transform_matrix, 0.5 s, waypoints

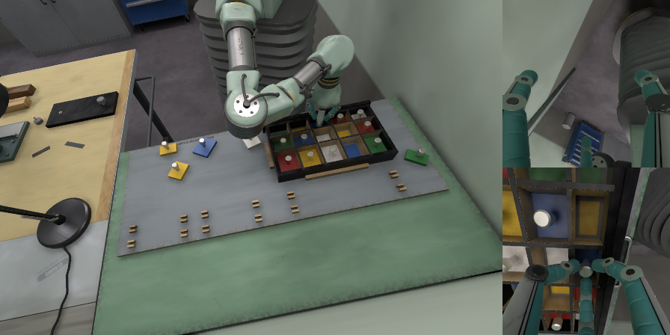R 316 -308 68, 0 0 -100, -5 100 0, 22, tips 0 -19 146, 16 9 146, -17 10 146. L 263 158 353, -12 39 -91, 4 -92 -39, 142, tips 0 82 147, 71 -41 147, -71 -41 147. Base. Camera 347 -878 679, -26 45 -85, 93 34 -11
right matrix: -0.999 -0.049 -0.001 0.316 -0.049 0.999 -0.002 -0.308 0.001 -0.002 -1.000 0.068; gripper: 0.022; thumb: 0.000 -0.019 0.146; index: 0.016 0.009 0.146; middle: -0.017 0.010 0.146
left matrix: 0.992 0.044 -0.115 0.263 0.086 -0.918 0.387 0.158 -0.089 -0.394 -0.915 0.353; gripper: 0.142; thumb: 0.000 0.082 0.147; index: 0.071 -0.041 0.147; middle: -0.071 -0.041 0.147
base: 0.000 0.000 0.000

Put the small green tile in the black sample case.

right matrix: -0.996 -0.085 -0.002 0.339 -0.085 0.996 -0.001 -0.311 0.002 -0.001 -1.000 0.091; gripper: 0.030; thumb: 0.000 -0.022 0.146; index: 0.020 0.012 0.146; middle: -0.020 0.011 0.146
left matrix: 0.992 0.045 -0.114 0.263 0.086 -0.918 0.387 0.158 -0.088 -0.394 -0.915 0.353
